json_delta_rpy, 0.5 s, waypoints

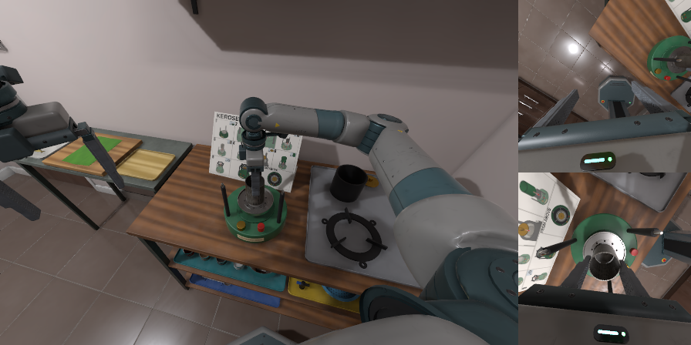R 556 -187 194, -1 0 -100, -95 32 1, 66. L 483 206 396, 0 0 -100, 20 -98 0, 128. Base. Camera 133 -30 689, 66 -27 -70, -37 -93 0

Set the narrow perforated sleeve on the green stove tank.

{"right": {"position": {"x": -0.3, "y": -0.5, "z": -9.5}, "rotation": {"roll": 0.3, "pitch": -0.8, "yaw": 0.0}, "grip": 0.44}, "left": {"position": {"x": 0.0, "y": 0.3, "z": 0.0}}, "base": {"forward": 0.2, "left": 0.3, "turn_left": 0.0}}
